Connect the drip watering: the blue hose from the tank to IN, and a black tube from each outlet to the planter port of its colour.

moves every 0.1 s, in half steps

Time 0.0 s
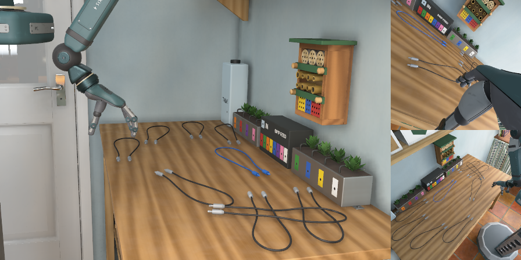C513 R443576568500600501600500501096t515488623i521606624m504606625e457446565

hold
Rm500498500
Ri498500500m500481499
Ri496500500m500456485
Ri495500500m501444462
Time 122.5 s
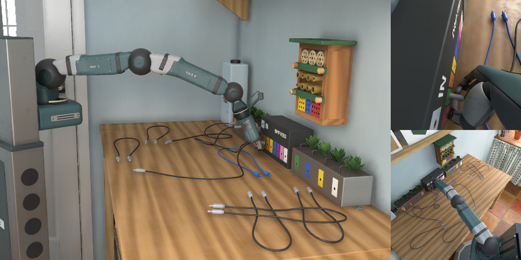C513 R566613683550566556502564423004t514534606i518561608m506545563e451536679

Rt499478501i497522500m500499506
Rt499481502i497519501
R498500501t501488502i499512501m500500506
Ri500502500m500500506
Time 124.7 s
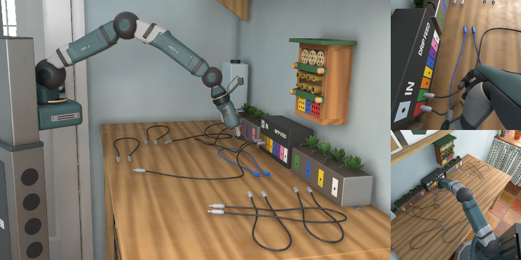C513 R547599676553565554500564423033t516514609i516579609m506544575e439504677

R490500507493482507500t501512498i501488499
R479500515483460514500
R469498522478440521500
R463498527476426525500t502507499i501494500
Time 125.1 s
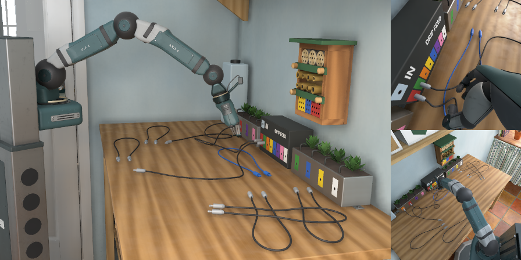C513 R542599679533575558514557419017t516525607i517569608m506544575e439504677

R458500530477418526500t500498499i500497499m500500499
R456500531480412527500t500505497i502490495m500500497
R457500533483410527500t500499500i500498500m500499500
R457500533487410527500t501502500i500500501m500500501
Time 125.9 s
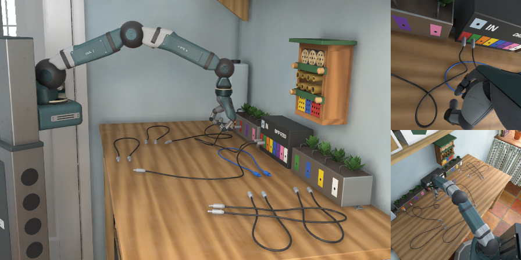C513 R521600690442579521574561472002t518534604i519558605m506543573e444513683

R457500533504408526500
R459500532509408526500m500500501
R459502532511410526500
R457504533514410527500
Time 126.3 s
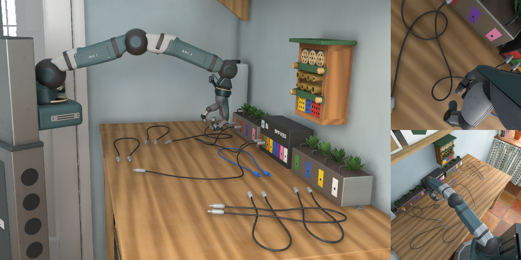C513 R512600696428567481563574523009t518530606i518564607m506543575e447520688

R456502531517412527500
R458502530520412528500
R456502531523412528500
R456502531527414530500
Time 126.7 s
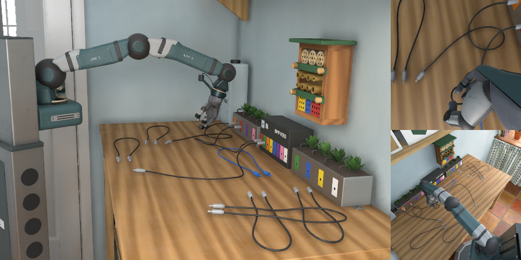C513 R503600701440559446520576562009t518530606i518565607m506543575e447524695

R455502530528416532500
R455502530531418532500
R457504529532422531500
R458506528532426531500
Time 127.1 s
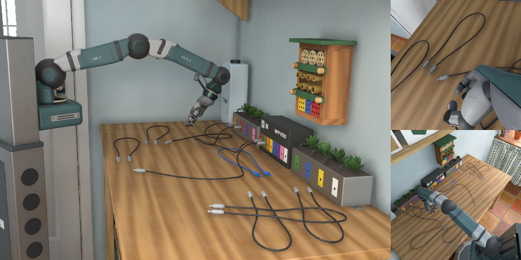C513 R495601707465562430463560571009t518530606i518565607m506543575e446523702

R457510526533430533500
R459512525533434533500
R460518526532440531500
R461526525529446531500
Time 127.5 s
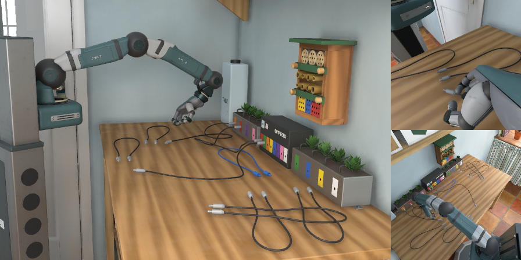C513 R487604713483573433422531554009t518530606i518565607m506543575e443522708

R463536524528450529500
R464544521527456527500
R467542519524464522500
R474536516518472519500
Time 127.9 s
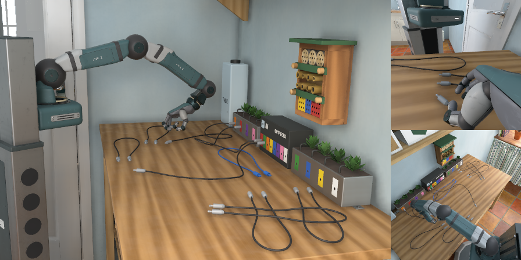C513 R479612719488582444404506529009t518530606i518565607m506543575e443525713

R486522508511484512500
hold
R500500500
hold
R500500500
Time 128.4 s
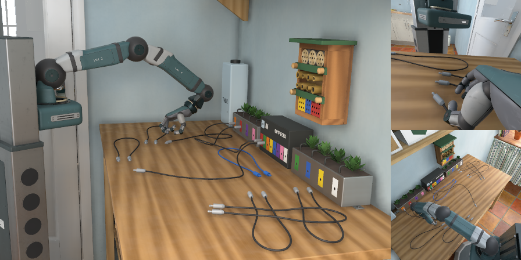C513 R477615720488584447402500522009t518530606i518565607m506543575e443527714

R500504493494506502500
R499506488488510504500
R497510485485512506500
R497510485485514506500
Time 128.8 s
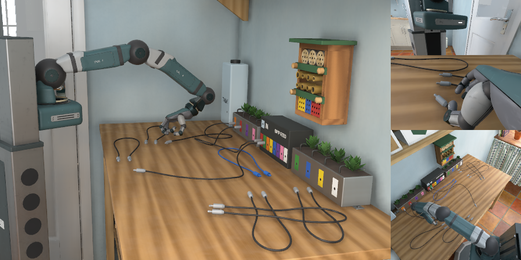C513 R477616718483579442404499527009t518530606i518565607m506543575e444531714

R496510484484514504500
R496508484484514504500
R494510485485512506500
R495510486485512506500
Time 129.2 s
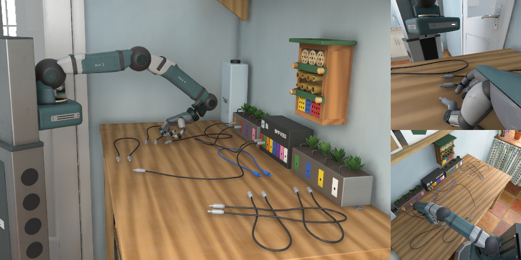C513 R476618714474571435407499537009t518530606i518565607m506543575e446537712

R494512485484512504500
R497514485484512504500
R501520492
R505526497495504503500
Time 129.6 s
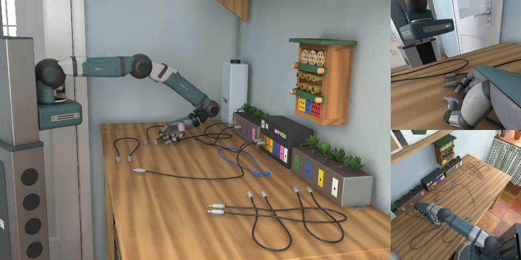C513 R475620711467564430410500543009t518530606i518565607m506543575e447544711

R503520500
R501508502
hold
Rm501500499
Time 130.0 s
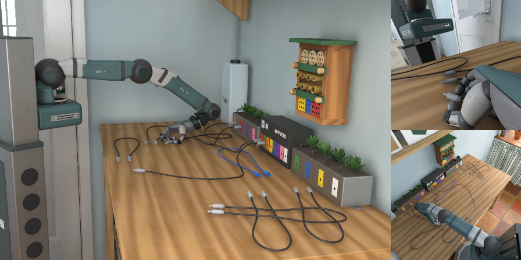C513 R476622711466563430410500544010t518530606i518565607m506544575e447548711

Rt500504500i500496500
Rt500505500
Ri500495500
Ri501495500
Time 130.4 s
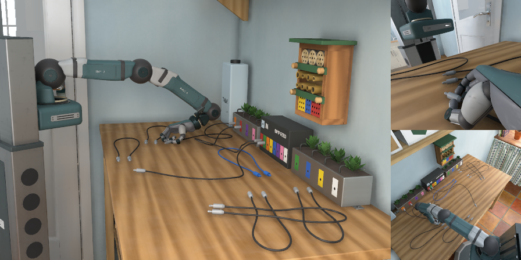C513 R476622711466563430410499544005t518533606i518562608m506544575e447548710

Rt499500500i501495500
Rt500498499i500499499
R497506502t500502498i500497498m500500497
R487506492497502502500
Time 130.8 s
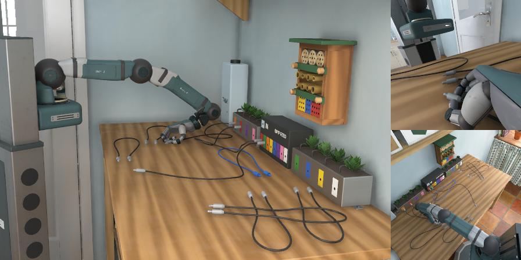C513 R475622711466563430410499544004t518533606i518559607m506544574e447548710

R475506479495504506500m500500497
R469506473494506509500m500500497
R468506476496504508500m500500497
R478506486496502505500m500500497
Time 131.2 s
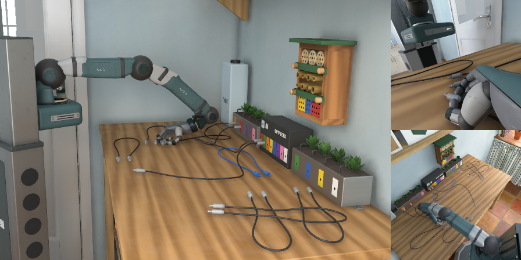C513 R470622705460560430412495547003t518534606i518559607m506545571e448544708

Rm500500497
hold
R495504503
Rt500503499i501496499m501499498
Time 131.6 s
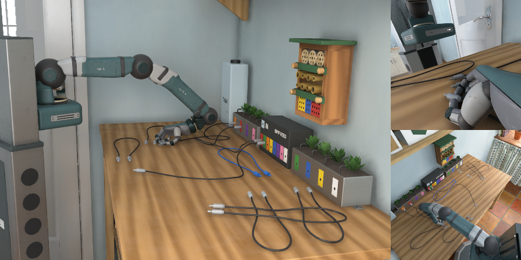C513 R469622705459559430412495547003t518534606i518559607m506545569e448543708

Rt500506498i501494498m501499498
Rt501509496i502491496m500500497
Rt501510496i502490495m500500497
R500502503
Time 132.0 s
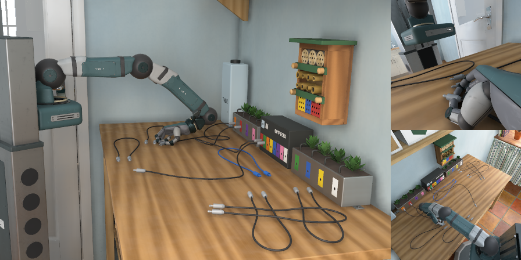C513 R469622705459559430412495547002t519534606i519557608m506545568e448543708

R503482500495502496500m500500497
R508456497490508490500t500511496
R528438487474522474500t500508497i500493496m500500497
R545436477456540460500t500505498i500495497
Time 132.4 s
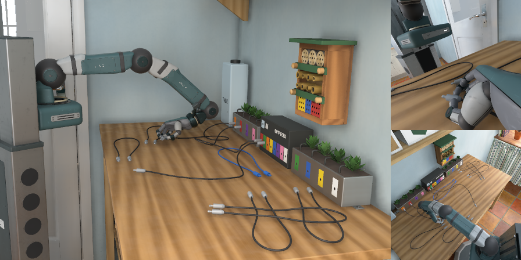C513 R472615704459556428416507553002t518535606i519557608m506545565e448536706

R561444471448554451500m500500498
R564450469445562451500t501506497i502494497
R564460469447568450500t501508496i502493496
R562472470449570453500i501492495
